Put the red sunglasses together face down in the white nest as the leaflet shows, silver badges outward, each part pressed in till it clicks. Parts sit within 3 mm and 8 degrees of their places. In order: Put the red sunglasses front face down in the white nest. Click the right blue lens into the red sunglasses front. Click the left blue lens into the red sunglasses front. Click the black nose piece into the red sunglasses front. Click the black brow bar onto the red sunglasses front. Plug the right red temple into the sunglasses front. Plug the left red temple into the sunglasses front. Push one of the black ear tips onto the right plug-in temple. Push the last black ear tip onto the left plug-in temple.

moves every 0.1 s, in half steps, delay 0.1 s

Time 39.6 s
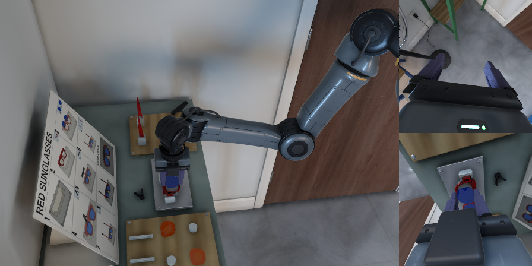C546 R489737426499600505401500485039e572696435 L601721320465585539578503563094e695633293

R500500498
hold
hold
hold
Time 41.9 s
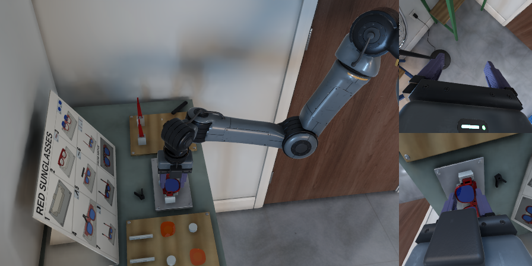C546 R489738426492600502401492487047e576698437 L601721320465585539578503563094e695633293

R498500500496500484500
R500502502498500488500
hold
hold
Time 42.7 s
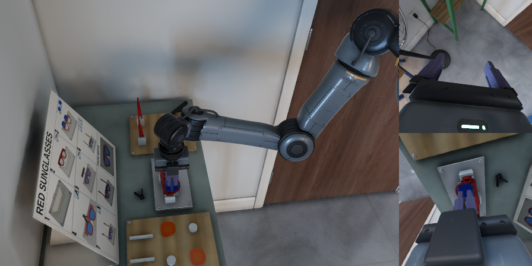C546 R489738426500600500401500487008e573696434 L601721320465585539578503563094e695633293

R500520500
R502518500
R502514500
R502512500
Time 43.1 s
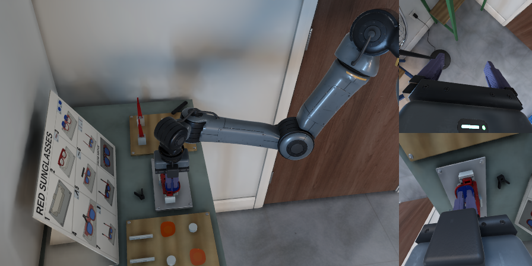C546 R489741426500600500401500487008e573697435 L601721320465585539578503563094e695632293

R504516499
R504520499
R506524499
R506524499
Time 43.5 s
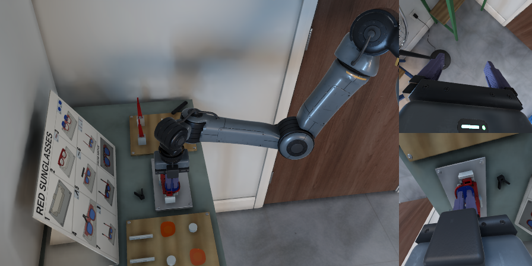C546 R489741426500600500401500487008e573697436 L601721320465585539578503563094e695633293

hold
hold
R504502497500498500500
R495480495499494504511
R469464480496482517500
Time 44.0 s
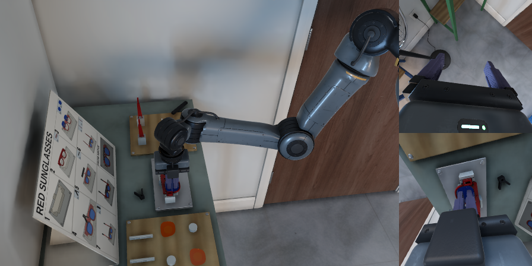C546 R489739425499600500401499485008e573697435 L601721320465585539578503563094e695633293

R443464466496468527500
R428482460497460533500
R428502460497460535500
R447512467498468529500
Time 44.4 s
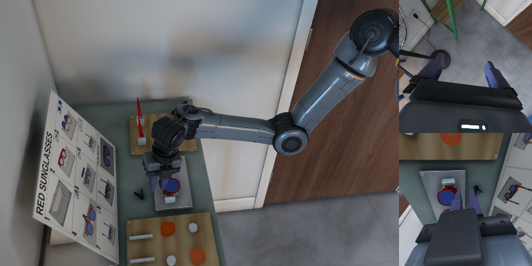C546 R474735417477597494412476459019e567695443 L601721320465585539578503563094e695633293

R467514479499478520500
R482510488
R495504497498496502500
hold
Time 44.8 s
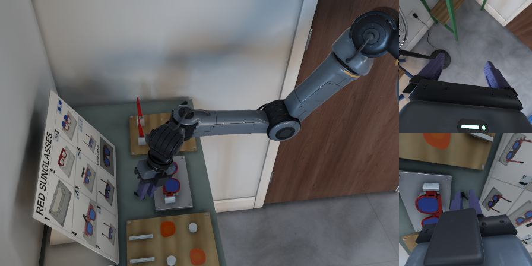C546 R470737414469595491419469451019e565694450 L601721320465585539578503563094e695633293

hold
hold
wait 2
R497510505498500488500
R495520509496498474500
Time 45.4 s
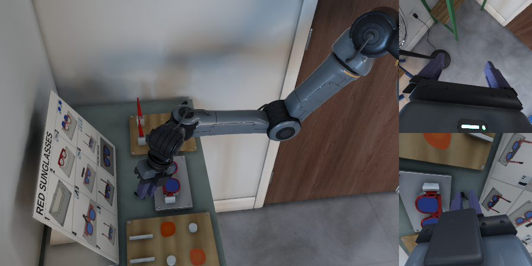C546 R470738414470595490419469451019e564693448 L601721320465585539578503563094e695633293

R491524509495494464500
R493528509496494456500
R495526507496494460500
R497524505496496470500
